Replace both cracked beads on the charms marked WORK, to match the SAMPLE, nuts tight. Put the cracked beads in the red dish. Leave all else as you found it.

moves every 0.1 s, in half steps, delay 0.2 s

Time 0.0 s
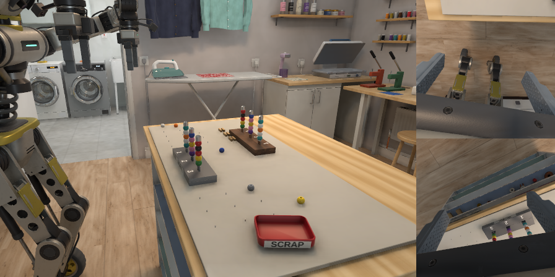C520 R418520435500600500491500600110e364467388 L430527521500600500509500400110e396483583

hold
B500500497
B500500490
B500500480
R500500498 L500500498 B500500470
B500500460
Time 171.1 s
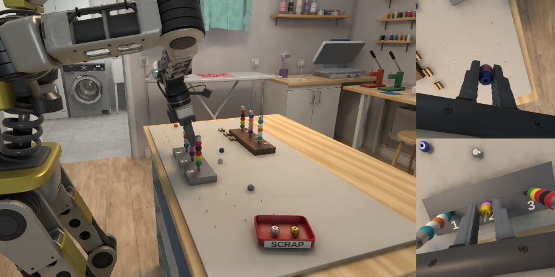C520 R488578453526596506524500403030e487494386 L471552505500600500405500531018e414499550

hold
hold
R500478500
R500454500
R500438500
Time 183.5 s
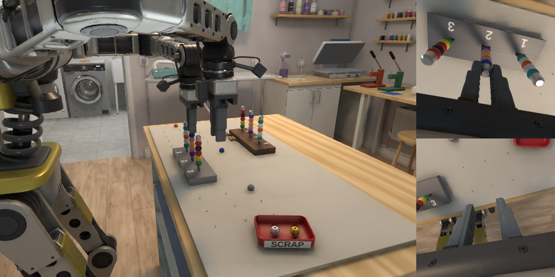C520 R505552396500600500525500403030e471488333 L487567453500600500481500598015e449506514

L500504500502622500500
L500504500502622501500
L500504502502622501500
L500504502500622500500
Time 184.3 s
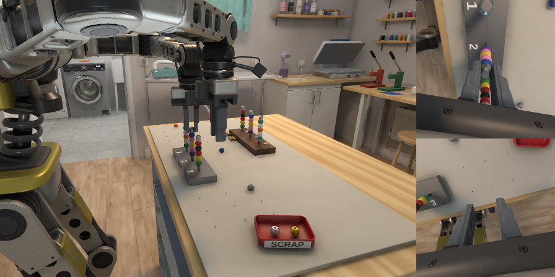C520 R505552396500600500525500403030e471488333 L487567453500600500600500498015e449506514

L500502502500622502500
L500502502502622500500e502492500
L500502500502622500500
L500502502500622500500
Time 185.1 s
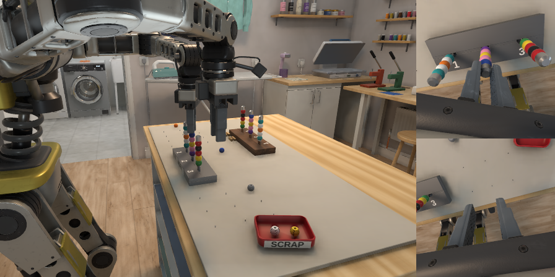C520 R505552396500600500525500403030e471488333 L487567453500600500476500403015e449505514

L500502500500528500500
L500500500
hold
hold
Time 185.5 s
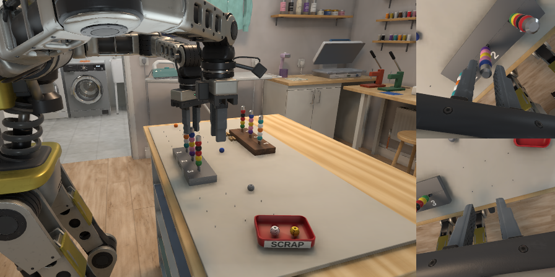C520 R505552396500600500525500403030e471488333 L487567453500600500429500430025e449506514

hold
hold
L500498500
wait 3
L500500500500450500500
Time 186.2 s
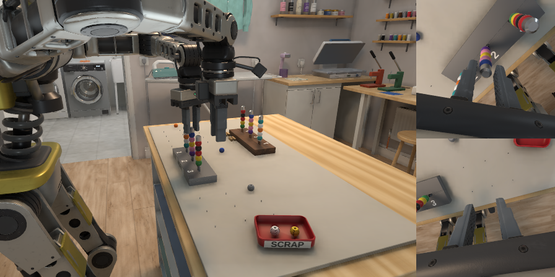C520 R505552396500600500525500403030e471488333 L487567453500600500429500430025e449505514

L500500500500400500500
L500500500500380500500
L500500500500380500500
L500500500500380500500
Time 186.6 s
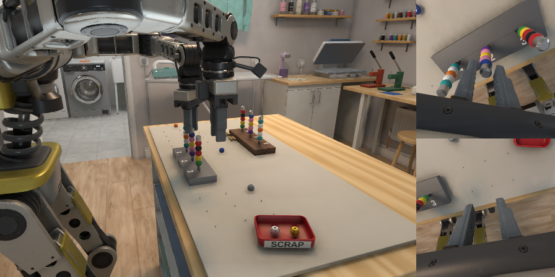C520 R505552396500600500525500403030e471488333 L487567453500600500468500405025e449506514

L500500500500380500500
L502500500500378498500
L502500500500378498500e500494502
L500500500500380500500
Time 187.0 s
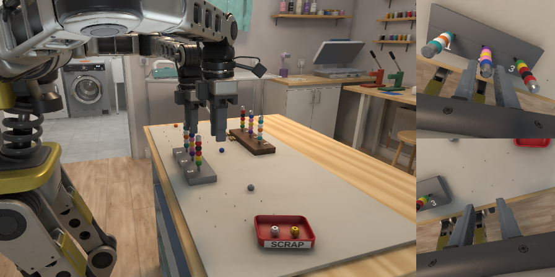C520 R505552396500600500525500403030e471488333 L487567453500600501553501416025e449506514

L500500500500380500500
L498500500500380500500
L500500500500380498500
L500500500500378498500
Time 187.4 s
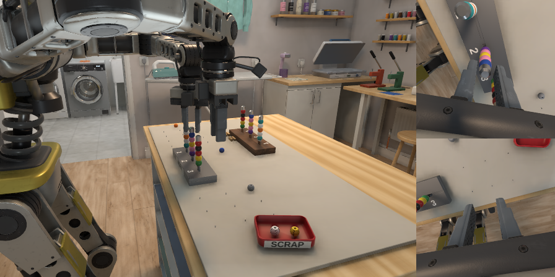C520 R505552396500600500525500403030e471488333 L488567453500600501599500489025e449505514

L500500500500378500500
L500500500500380500500
L500500500500380500500
L500500500500380500500
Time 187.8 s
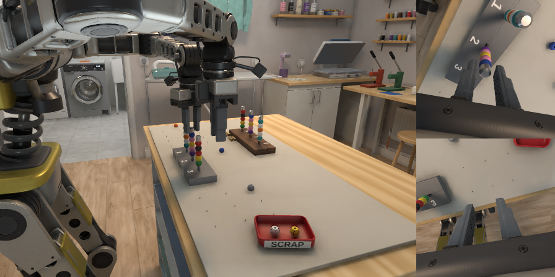C520 R505552396500600500525500403030e471488333 L487567453500600500571500570025e449505514

L500500500500378500500e500496502
L500500500500378498500
L500500500500380498500
L500500500500380500500
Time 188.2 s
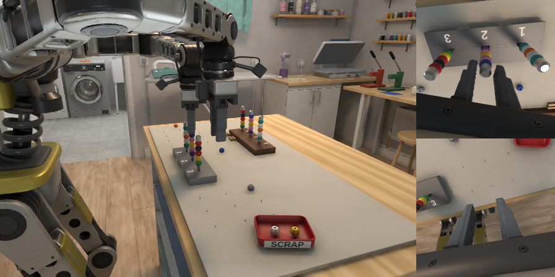C520 R505552396500600500525500403030e471488333 L488567453500600500490500599025e449505514

L500500500500380500500
L500500500500378500500
L500502500500378500500
L500500500500380500500e502494500
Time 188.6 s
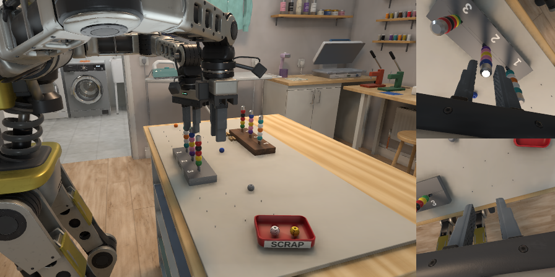C520 R505552396500600500525500403030e471488333 L488567453501600500417500555025e449505514

L500500500500388500475
L500500500500428500500
hold
hold
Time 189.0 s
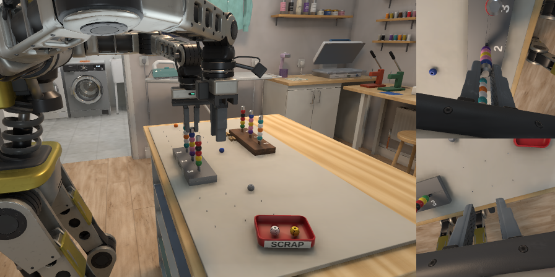C520 R505552396500600500525500403030e471488333 L488567453500600500403501475015e449504514

L500502500500500500500
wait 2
L500502500500550500500
L500502500500600502500
L500502500500620502500
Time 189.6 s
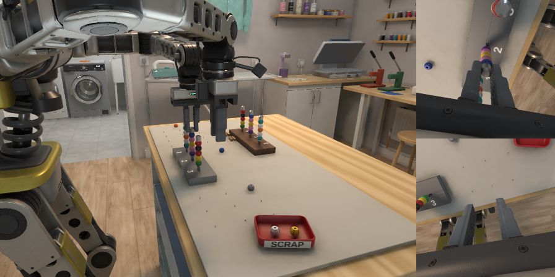C520 R505552396500600500525500403030e471488333 L488567453501600500403501474015e449505514

L498502500500620500500
L498502500500620500500
L498502500500620502500
L500502500500622502500
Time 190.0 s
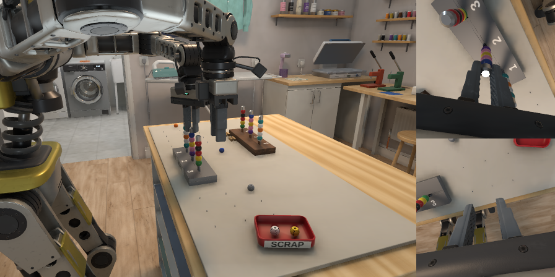C520 R505552396500600500525500403030e471488333 L487567453501600500418501557015e449505514

L500500500500622502500
L500500500502620500500
L500502500500620500500
L500500502500622500500
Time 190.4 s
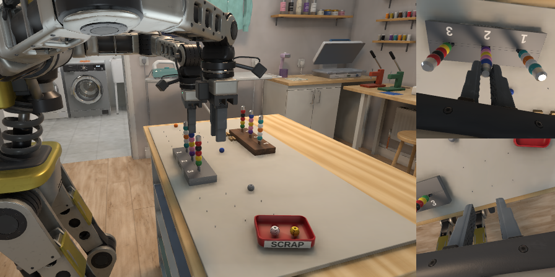C520 R505552396500600500525500403030e471488333 L487567453500600500493500600015e449505514

L500500502500620500500
L500500500500620500500
L500500500502620500500
L500500500502622500500
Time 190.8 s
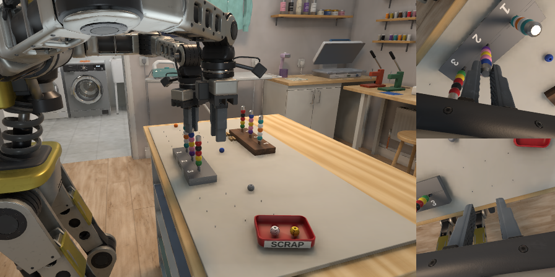C520 R505552396500600500525500403030e471488333 L487567453500600500573500568015e449505514

L502500501500622500500
L502500501500620500500
L502500501500620500500
L500500500500622500500
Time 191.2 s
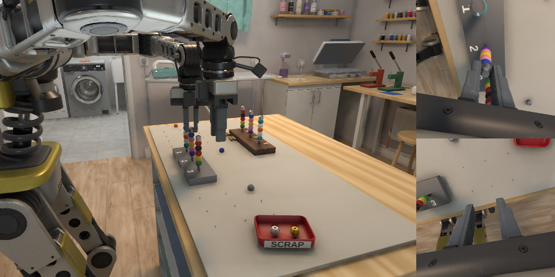C520 R505552396500600500525500403030e471488333 L487567453500600500599500486015e449506514

L500500500500622500500
L500500500500620500500
L500500500500620500500
L500500500500620500500
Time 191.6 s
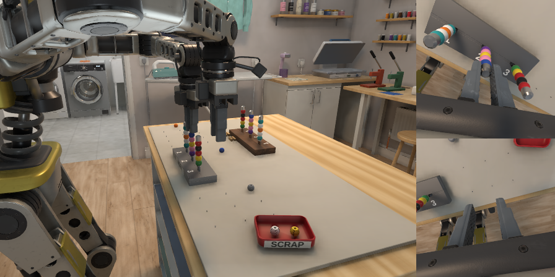C520 R505552396500600500525500403030e471488333 L487567453500600500551500414015e449506514

L500500500500622500500
L500500500502622500500
L500500500502612500510
L500500500500570500500
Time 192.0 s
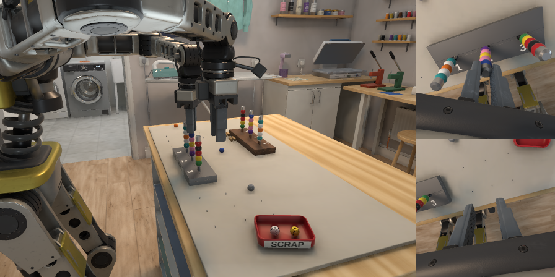C520 R505552396500600500525500403030e471488333 L487567453500600500465500406015e449506514

L500500500500526500500
hold
hold
L500500500500500500500
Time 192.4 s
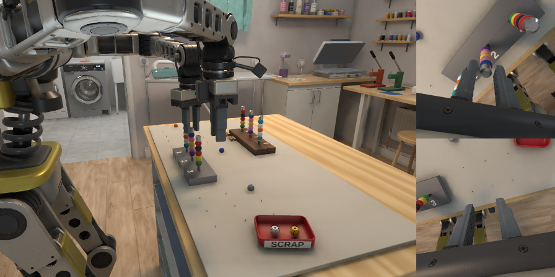C520 R505552396500600500525500403030e471488333 L487567453500600500429500429025e449506514

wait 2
L500500500500450500500
L500500500500402500500
L500500500500382500500
L500500500500380500500e502494500
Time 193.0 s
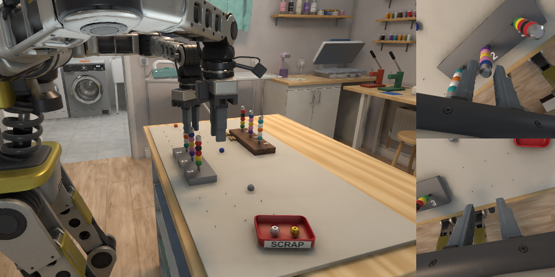C520 R505552396500600500525500403030e471488333 L487567453500600500448500414025e449506514

L500500500500378500500
L502500500500378500500
L500500500500378500500
L500500500500380500500
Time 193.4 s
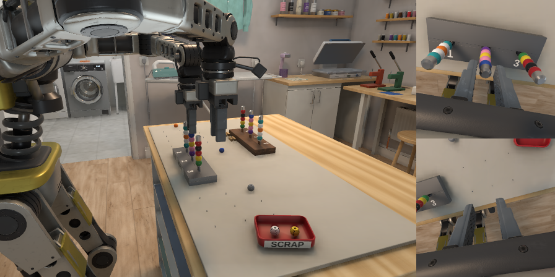C520 R505552396500600500525500403030e471488333 L487567453500600500534500406025e449505514

R500500500 L500500500500380498500
L500500500500380498500
L498500500500380500500
L500500500500378500500
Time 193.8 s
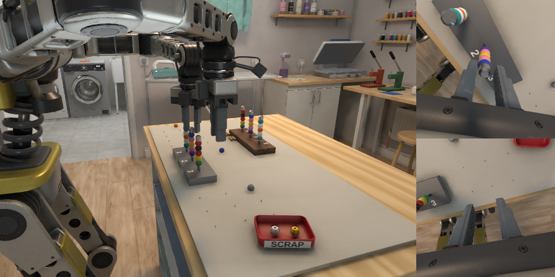C520 R505552396500600500525500403030e471488333 L488567453500600500594500467025e449505514

L500502500500378500500
L500500500500380498500
L500500500500380498500e500494502
L500500500500378500500
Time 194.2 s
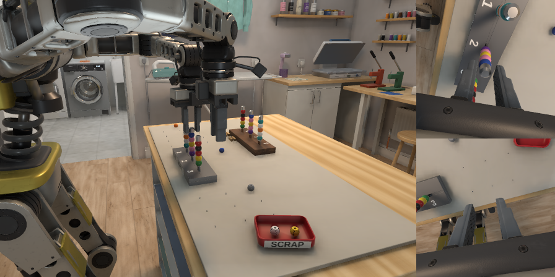C520 R505552396500600500525500403030e471488333 L487567453500600500585500553025e449506514

L500500500500378500500
L500500500500380500500
L500500500500380500500
L500500500500380500500
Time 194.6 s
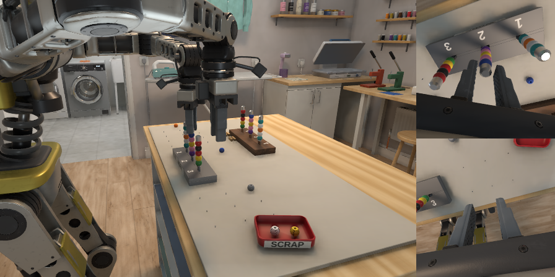C520 R505552396500600500525500403030e471488333 L487567453500600500512500599025e449505514

L500500500500380500500
L500500500500378500500
L500500500500378500500
L500500500500380500500e502492500
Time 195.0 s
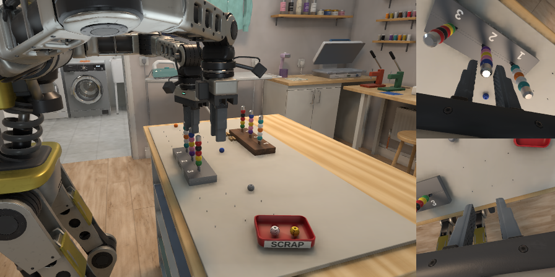C520 R505552396500600500525500403030e471488333 L487567453500600500431500572025e449505514

L500500500500380500500
L500500500502388500475
L500500500500428500500
L500500500
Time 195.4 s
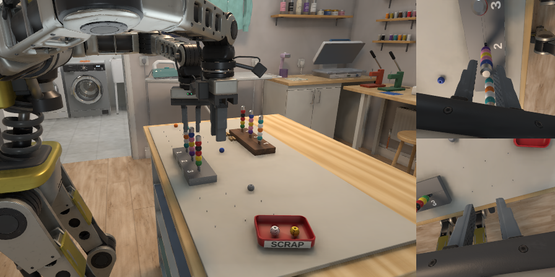C520 R505552396500600500525500403030e471488333 L487567453500600500400500492025e449504514

L500500500500496500500
hold
hold
L500500500500550500500
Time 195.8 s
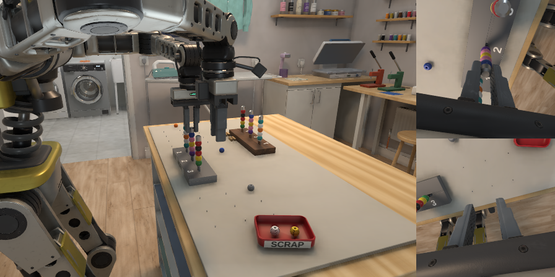C520 R505552396500600500525500403030e471488333 L487567453500600500404500471015e449504514

L500500500500598500500
L500500500500618500500
L500500500500620500500
L500500500500622500500
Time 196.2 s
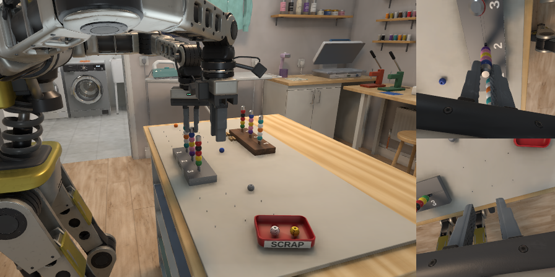C520 R505552396500600500525500403030e471488333 L487567453500600500401500516015e449505514

L500500500500622500500
L500500500500620500500
L500500500500620500500
L500500500500622500500
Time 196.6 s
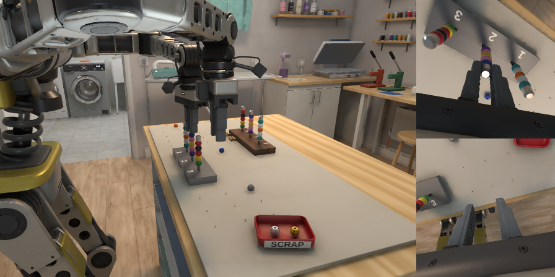C520 R505552396500600500525500403030e471488333 L487567453500600500451500587015e449505514

L500500502500622500500
L500500502502620500500
L500500500502620500500
L500500500502620500500
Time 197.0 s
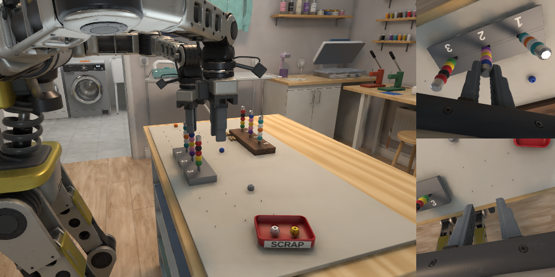C520 R505552396500600500525500403030e471488333 L487567453500600500537500593015e449505514

L500500502500620500500
L500500502500622500500
L502500500500622500500
L502500500502620500500
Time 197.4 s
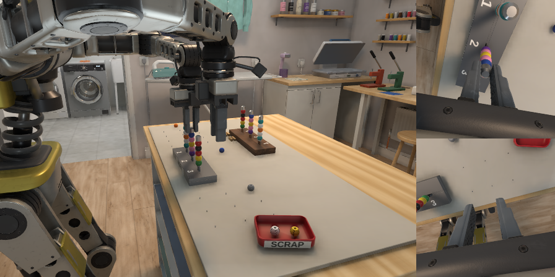C520 R505552396500600500525500403030e471488333 L487567453500600500595500530015e449505514

L500498500502620500500
L500498500500622500500
L502500501500622500500
L502500500500620500500
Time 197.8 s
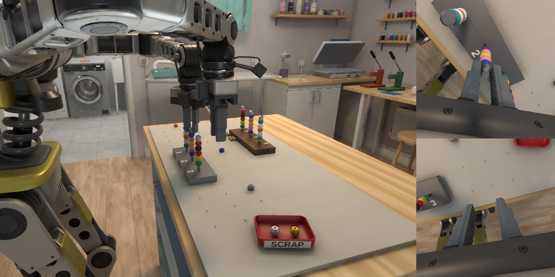C520 R505552396500600500525500403030e471488333 L487567453500600501583500444015e449505514

L500500500500620500500
L500500500500620500500
L500500500500622500500
L500500500500622500500
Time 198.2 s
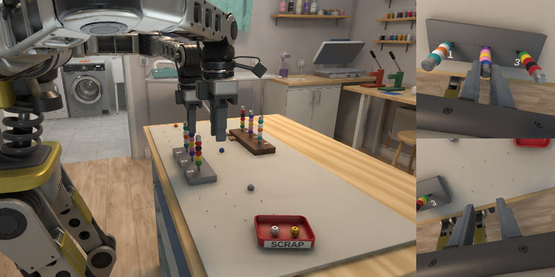C520 R505552396500600500525500403030e471488333 L487567453500600500509500400015e449506514

L500500500500612500510
L500500500500570500500
L500500500500526500500
hold
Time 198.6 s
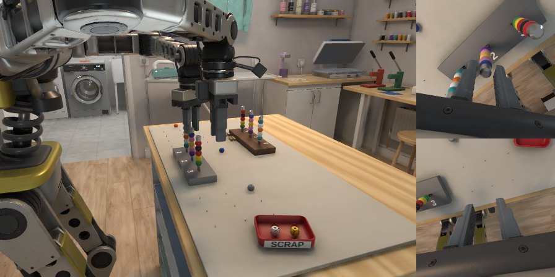C520 R505552396500600500525500403030e471488333 L487567453500600500433500426025e449506514

hold
L500500500500500500500
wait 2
L500500500500450500500
L500500500500400500500
L500500500500382500500
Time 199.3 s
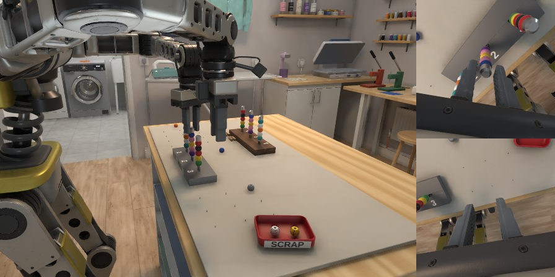C520 R505552396500600500525500403030e471488333 L487567453500600500432500427025e449506514

L500500500500380500500
L500500500500378500500e502494500
L500500500500380500500
L500498500500380500500
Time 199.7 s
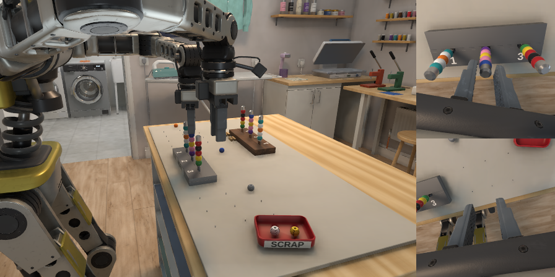C520 R505552396500600500525500403030e471488333 L487567453500600500512500401025e449506514

L500500500500378500500
L500500500500378500500
L500500500500380500500
L500500500500380500500
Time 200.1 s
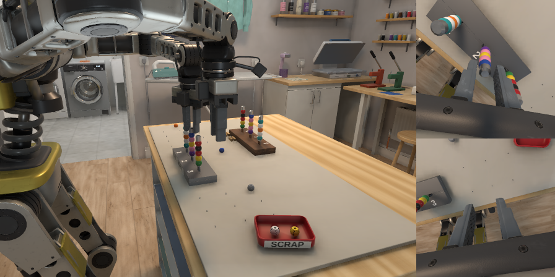C520 R505552396500600500525500403030e471488333 L488567453500600500585500447025e449505514

L500502500500380500500
L500500500501380498500
L500500500501378498500
L500500500500378500500
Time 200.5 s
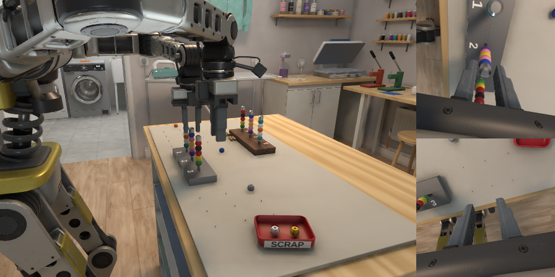C520 R505552396500600500525500403030e471488333 L488567453500600500595500532025e449505514

L500500500498380500500
L500500500500380500500
L500500500500380500500e500494502
L500500500500380500500
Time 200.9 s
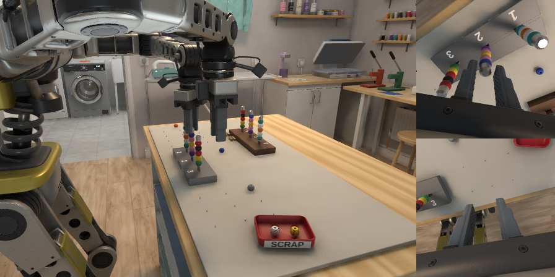C520 R505552396500600500525500403030e471488333 L488567453500600500534500594025e449506514

L500500500502378500500
L500500500502378500500
L500500500500380498500
L500500500500380498500
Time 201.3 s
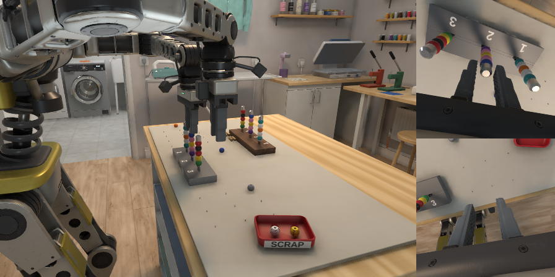C520 R505552396500600500525500403030e471488333 L487567453500600501448499585025e449505514

L498500500500378500500
L500500500500378500500
L500500500500388500475
L500500500500430500500
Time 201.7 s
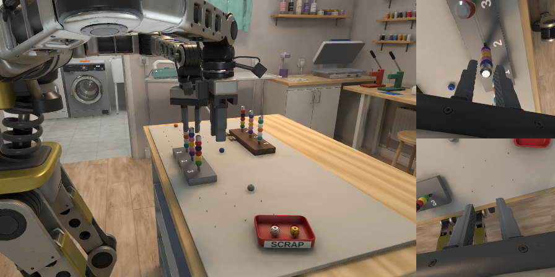C520 R505552396500600500525500403030e471488333 L487567453500600500401500513025e449505514

L500500500500474500500
hold
hold
hold
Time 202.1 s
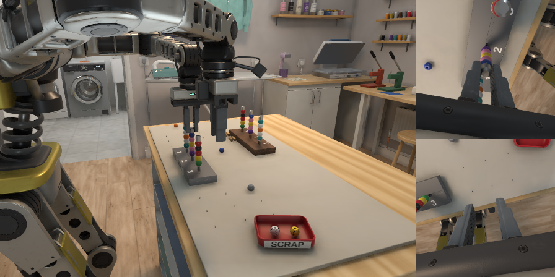C520 R505552396500600500525500403030e471488333 L487567453500600501404500471015e449505514

L500500500500550500500
L500500500500598500500
L500500500500618500500
L500500500500620502500
L500500500500622502500
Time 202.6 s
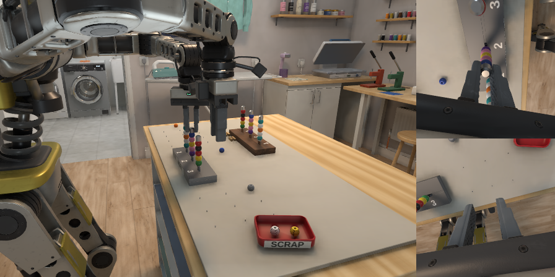C520 R505552396500600500525500403030e471488333 L487567453501600500401500516015e449505514

L500500500500622500500
L498500500500620500500
L500500500500620500500e502494500
L500500500502620500500
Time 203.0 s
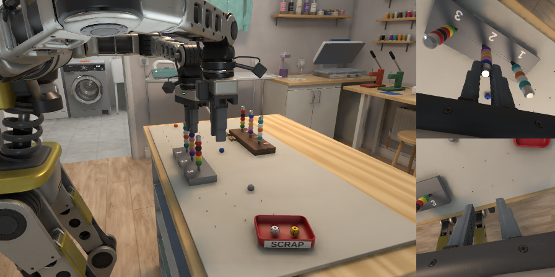C520 R505552396500600500525500403030e471488333 L487567453500600500451500587015e449506514

L500500500502622500500
L500500502500622500500
L500500502500620500500
L500500502502620500500
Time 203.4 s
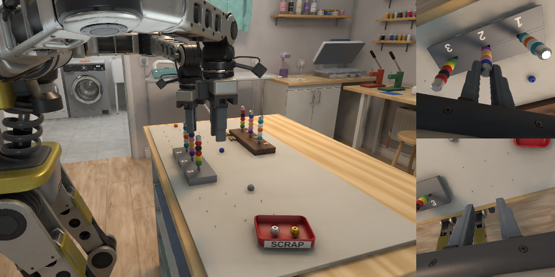C520 R505552396500600500525500403030e471488333 L487567453500600500537500593015e449505514

L500500500502622500500
L500500500502622500500
L500500500500620500500
L502500500500620500500
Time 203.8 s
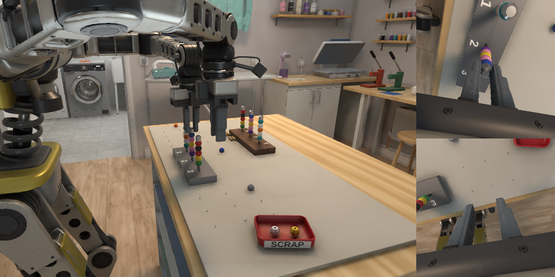C520 R505552396500600500525500403030e471488333 L487567453500600500596500529015e449505514

L502500501500620500500
L500500500500620500500
L500500500500622500500
L500500500500622500500
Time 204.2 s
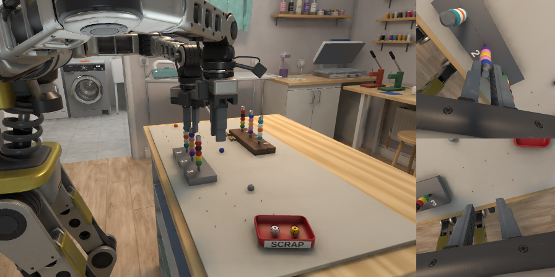C520 R505552396500600500525500403030e471488333 L487567453500600500583500445015e449506514

L500500500500620500500
L500500500500620500500
L500500500500622500500
L502500500500622500500
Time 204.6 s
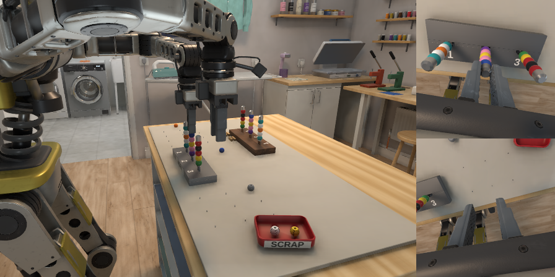C520 R505552396500600500525500403030e471488333 L487567453500600500509500400015e449506514

L502498500500612500510
L500498500502570500500
L500500500502526500500
hold
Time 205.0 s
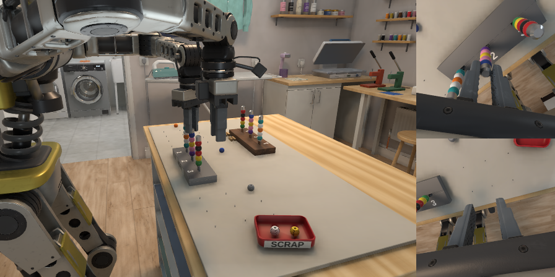C520 R505552396500600500525500403030e471488333 L487567453500600500433500426025e449506514

L500500500500500500500
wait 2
L500500500500450500500
L500500500500400500500
L500500500500380498500
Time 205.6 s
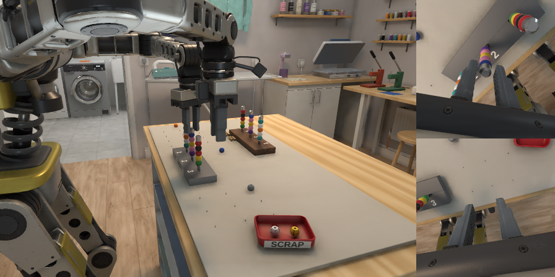C520 R505552396500600500525500403030e471488333 L487567453500600501429501429025e449506514

L500500500500380498500e500494502
L500500500500380500500
L500500500500380500500
L500500500500380500500
